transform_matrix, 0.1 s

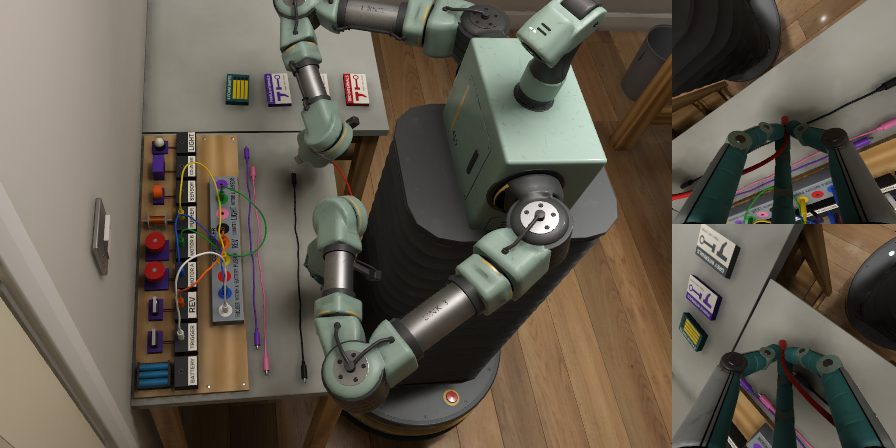R 339 -213 60, 2 -48 -88, -4 87 -48, 0, tips 0 -12 147, 6 5 146, -4 4 145. L 341 121 73, 0 0 -100, 5 100 0, 1, tips 0 12 147, 5 -5 146, -5 -4 145. Base. Camera 534 718 1297, -16 -51 -85, -99 10 12
right matrix: -0.999 -0.036 0.020 0.339 -0.041 0.875 -0.483 -0.213 0.000 -0.483 -0.875 0.060; gripper: 0.000; thumb: 0.000 -0.012 0.147; index: 0.006 0.005 0.146; middle: -0.004 0.004 0.145
left matrix: -0.999 0.050 0.003 0.341 0.050 0.999 0.004 0.121 -0.002 0.005 -1.000 0.073; gripper: 0.001; thumb: 0.000 0.012 0.147; index: 0.005 -0.005 0.146; middle: -0.005 -0.004 0.145
base: 0.000 0.000 0.000

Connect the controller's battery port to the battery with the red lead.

right matrix: -0.999 -0.038 0.017 0.340 -0.041 0.955 -0.294 -0.205 -0.005 -0.294 -0.956 0.066; gripper: 0.001; thumb: 0.000 0.002 0.140; index: -0.010 -0.006 0.135; middle: 0.010 -0.005 0.135
left matrix: -0.999 0.050 0.003 0.342 0.050 0.999 0.004 0.120 -0.003 0.004 -1.000 0.074; gripper: 0.000; thumb: 0.000 -0.002 0.140; index: -0.009 0.006 0.135; middle: 0.010 0.006 0.135
